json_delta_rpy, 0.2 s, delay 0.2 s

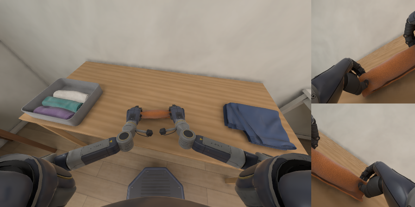R 477 -100 860, 56 11 -82, 83 1 56, 7, tips 17 39 122, 21 61 125, 4 62 125, -13 57 122, -27 58 109. L 468 98 861, 56 -10 -82, -83 -1 -56, 10, tips 17 -36 123, 21 -61 126, 4 -61 125, -13 -57 123, -28 -58 109. Base. Head 0 52. Camera 108 0 1425, 62 0 -79, 0 -100 0

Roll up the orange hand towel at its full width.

{"right": {"position": {"x": -10.1, "y": 0.0, "z": -5.7}, "rotation": {"roll": 0.1, "pitch": 1.1, "yaw": 0.0}, "grip": 0.00}, "left": {"position": {"x": -10.0, "y": -0.4, "z": -5.3}, "rotation": {"roll": -0.1, "pitch": 1.4, "yaw": 0.0}, "grip": 0.01, "thumb": {"thumb_x": 0.0, "thumb_y": -1.1, "thumb_z": 0.0}, "middle": {"middle_x": -0.2, "middle_y": 1.2, "middle_z": 0.0}}}
